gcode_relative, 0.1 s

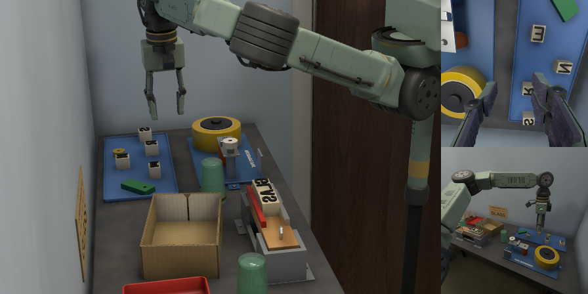R 649 -254 132, -1 -5 -100, 100 -2 -1, 46. Base. Camera 881 1225 649, -21 -90 -38, -97 24 -4

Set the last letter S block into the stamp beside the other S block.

G91 G1 X6.6 Y-27.8 Z-1.9 A0.5 B0.1 C0.2 S46.1
